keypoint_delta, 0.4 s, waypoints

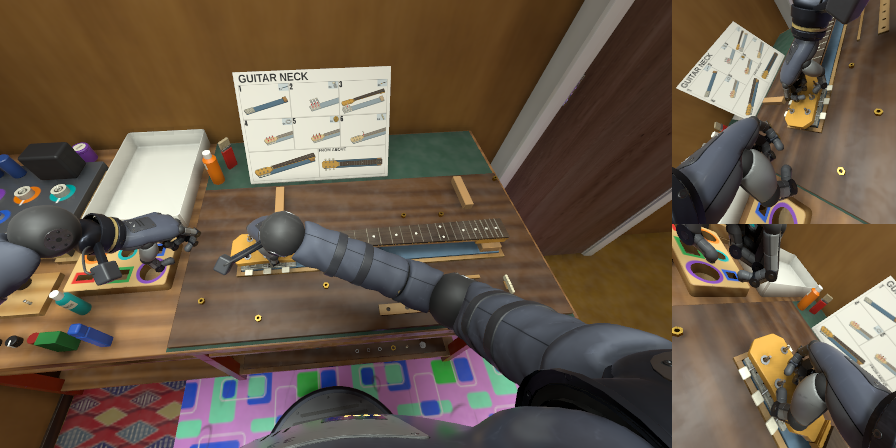R -158 581 337, 0 100 0, -57 0 82, 10, tips 18 29 107, 17 65 108, 7 44 74, -10 41 63, -22 40 58. L -321 523 295, 0 100 0, -64 0 -77, 13, tips 17 -27 106, 18 -67 108, 7 -43 74, -10 -40 66, -22 -39 59. Base. Head -9 54. Camera 1492, 0 81 59, 100 0 0

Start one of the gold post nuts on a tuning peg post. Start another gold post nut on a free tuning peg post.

R499458500497501503502501496t500500500i500500500m500500500r500499502l501499501 L500500500497500497503500503t500500500i500500500m500500500r500500500l500500500 B500500500
